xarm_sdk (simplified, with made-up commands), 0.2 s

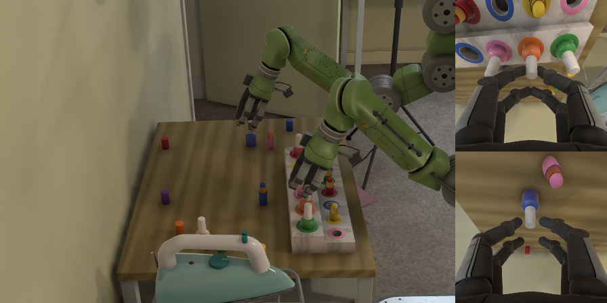R 584 -251 85, 42 4 -90, -9 100 0, 24, tips 18 -20 147, 18 20 147, -18 20 146, -18 -20 146. L 455 131 115, 42 -4 -91, 11 99 1, 10, tips 18 13 146, 18 -13 145, -18 -5 142, -18 5 142. Base. Camera 530 1343 946, 6 -85 -52, -100 -4 -5
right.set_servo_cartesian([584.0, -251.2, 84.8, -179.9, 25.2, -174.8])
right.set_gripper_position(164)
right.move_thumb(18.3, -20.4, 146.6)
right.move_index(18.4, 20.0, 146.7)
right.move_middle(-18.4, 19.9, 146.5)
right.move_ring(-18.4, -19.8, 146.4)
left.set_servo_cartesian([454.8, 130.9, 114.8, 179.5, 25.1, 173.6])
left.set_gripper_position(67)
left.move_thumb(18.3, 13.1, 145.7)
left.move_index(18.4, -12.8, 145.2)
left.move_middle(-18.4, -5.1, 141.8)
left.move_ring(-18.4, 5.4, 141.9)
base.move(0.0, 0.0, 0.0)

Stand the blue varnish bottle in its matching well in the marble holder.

right.set_servo_cartesian([584.3, -252.2, 80.0, -179.9, 25.2, -174.8])
right.set_gripper_position(167)
right.move_thumb(18.3, -20.7, 146.7)
right.move_index(18.4, 20.3, 146.8)
right.move_middle(-18.4, 19.9, 146.6)
right.move_ring(-18.4, -19.8, 146.5)
left.set_servo_cartesian([454.4, 130.5, 109.2, 179.9, 25.4, 173.8])
left.set_gripper_position(0)
left.move_thumb(18.3, -5.0, 137.3)
left.move_index(18.4, 13.3, 131.7)
left.move_middle(-18.4, 11.9, 132.5)
left.move_ring(-18.4, -11.7, 132.5)
base.move(-0.1, 0.2, 0.0)
